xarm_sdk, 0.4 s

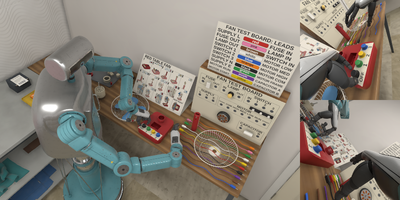R 594 -94 92, 40 59 -70, 1 76 65, 96, tips 15 -12 123, 21 106 124, 4 106 125. L 414 51 57, 2 -1 -100, -100 -9 -2, 19, tips 15 -23 124, 16 -70 125, 7 -43 68. Base. Camera 265 -932 1281, 13 69 -71, 99 -16 2
right.set_servo_cartesian([594.3, -94.2, 92.3, 137.4, 17.3, 163.6])
right.set_gripper_position(850)
right.move_thumb(15.1, -12.1, 123.1)
right.move_index(21.2, 105.7, 124.2)
right.move_middle(4.1, 106.3, 125.3)
left.set_servo_cartesian([414.2, 50.5, 57.5, -179.1, -0.9, -85.0])
left.set_gripper_position(168)
left.move_thumb(15.1, -22.9, 124.4)
left.move_index(15.5, -70.3, 125.4)
left.move_middle(6.5, -43.3, 67.6)
base.move(0.0, 0.0, 0.0)

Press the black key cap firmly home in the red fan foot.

right.set_servo_cartesian([594.3, -93.9, 92.4, 137.4, 17.3, 163.6])
right.move_thumb(15.0, -12.0, 123.1)
right.move_index(21.2, 105.6, 124.3)
left.set_servo_cartesian([414.7, 50.8, 62.0, -179.1, -0.9, -85.0])
left.set_gripper_position(167)
left.move_thumb(15.3, -22.0, 124.4)
left.move_index(15.1, -70.4, 125.6)
left.move_middle(6.5, -42.7, 73.3)
